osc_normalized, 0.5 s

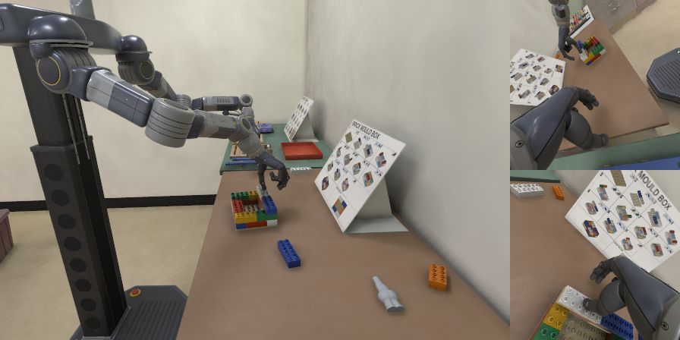R 581 -2 80, -2 0 -100, 98 18 -2, 39, tips 16 20 125, 24 74 125, 7 74 125, -10 40 66, -21 39 60. L 484 380 106, -1 0 -100, -23 97 0, 58, tips 15 -10 125, 24 -83 126, 7 -83 125, -10 -40 66, -21 -39 59. Base. Camera 553 -962 465, -3 95 -32, 100 2 -3

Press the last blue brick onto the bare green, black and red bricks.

[-0.007, -0.004, 0.026, 0.000, 0.000, 0.000, 0.14, -0.011, -0.017, -0.004, 0.000, 0.012, 0.000, -0.001, 0.013, 0.000, 0.000, 0.000, 0.000, 0.000, 0.000, 0.000, -0.007, 0.000, 0.004, 0.000, 0.000, 0.000, -0.22, 0.000, 0.000, 0.000, 0.000, 0.000, 0.000, 0.000, 0.000, 0.000, 0.000, 0.000, 0.000, 0.000, 0.000, 0.000, 0.000, 0.000, 0.000]
